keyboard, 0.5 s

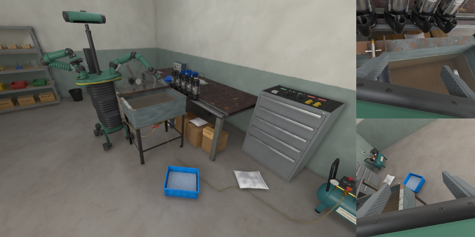R -954 346 1521, 65 50 -58, -75 30 -58, 110. L -169 641 2038, 70 72 3, 16 -11 -98, 110. Base. Camera 988, 1 51 86, 100 -2 0

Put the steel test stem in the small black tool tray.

L> a24 f12 w63 i4 q20 j4
